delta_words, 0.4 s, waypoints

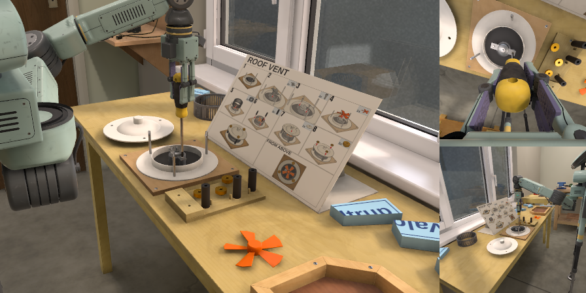R -98 344 1120, 0 100 0, 75 0 -66, 35. Base. Camera 568, 0 40 92, 100 -1 0

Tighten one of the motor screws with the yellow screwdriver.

R down 3 away 2 cw 35 close 9 B500500500
